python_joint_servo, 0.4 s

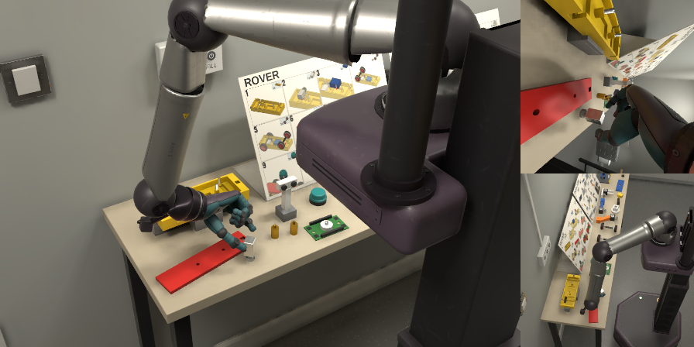R joints -38 93 8 72 131 -72 -67, 357 138 63, -52 -48 -70, 68 -73 0, 30, tips 15 15 125, 15 78 126, 7 43 74, -10 40 66, -21 39 59. Torso joints 934. Base. Camera -474 589 884, 71 -41 -57, -51 -86 -1
arm.servo_j([-0.668, 1.616, 0.144, 1.252, 2.281, -1.259, -1.167])
arm.gripper.move(0.030)
arm.move_thumb(0.015, 0.015, 0.125)
arm.move_index(0.015, 0.078, 0.126)
arm.move_middle(0.007, 0.043, 0.074)
arm.move_ring(-0.010, 0.040, 0.066)
arm.move_little(-0.021, 0.039, 0.059)
torso.move(0.934)
base.move(0.000, 0.000, 0.000)

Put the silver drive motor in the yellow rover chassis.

arm.servo_j([-0.675, 1.795, 0.169, 0.947, 2.322, -1.531, -1.409])
arm.gripper.move(0.031)
arm.move_index(0.015, 0.079, 0.125)
